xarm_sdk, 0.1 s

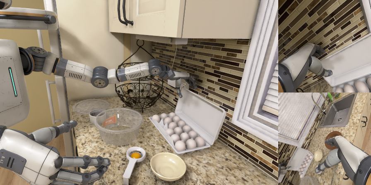R 513 -95 260, 26 92 -28, 88 -35 -34, 96, tips 15 -12 123, 21 106 124, 4 106 125, -13 107 122, -28 104 102. L 650 528 192, 37 26 -89, -66 -61 -45, 74, tips 15 -3 125, 21 -92 126, 4 -92 126, -13 -91 122, -28 -92 108. Camera 710 -327 477, -33 88 -34, 93 36 3
right.set_servo_cartesian([512.8, -95.1, 259.8, -129.9, -64.0, 21.3])
right.set_gripper_position(850)
right.move_thumb(14.9, -12.0, 123.1)
right.move_index(21.1, 105.6, 124.2)
right.move_middle(3.9, 106.3, 125.3)
right.move_ring(-12.6, 106.7, 121.6)
right.move_little(-28.2, 104.3, 102.2)
left.set_servo_cartesian([650.3, 527.5, 192.2, -153.2, -3.1, -48.8])
left.set_gripper_position(654)
left.move_thumb(15.0, -3.1, 124.6)
left.move_index(20.8, -92.2, 125.6)
left.move_middle(4.3, -91.7, 125.5)
left.move_ring(-12.6, -90.9, 121.9)
left.move_little(-27.5, -91.8, 108.1)

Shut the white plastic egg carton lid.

right.set_servo_cartesian([512.8, -95.2, 259.8, -129.8, -64.0, 21.3])
left.set_servo_cartesian([661.9, 537.3, 168.3, -152.4, -3.1, -48.8])
left.set_gripper_position(580)
left.move_thumb(15.0, -10.1, 124.6)
left.move_index(20.8, -86.2, 125.6)
left.move_middle(4.3, -90.3, 125.4)
left.move_ring(-12.6, -90.2, 121.9)
left.move_little(-27.5, -91.4, 107.8)
